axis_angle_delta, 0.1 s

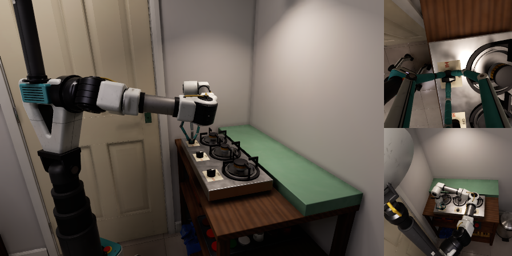R 524 -365 883, 1 1 -100, -4 -100 -1, 22, tips 0 -14 198, 16 7 198, -17 11 199. Base. Camera -526 -797 1335, 88 36 -32, 37 -93 -3

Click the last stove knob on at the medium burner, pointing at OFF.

position: -0.1 0.1 -1.1; rotation: -0.71 0.71 -0.03 0.1; gripper: 0.7; thumb: 0.0 1.5 -0.5; index: -2.1 -1.0 -0.8; middle: 2.2 -1.4 -0.9
base: 0.0 0.0 0.0
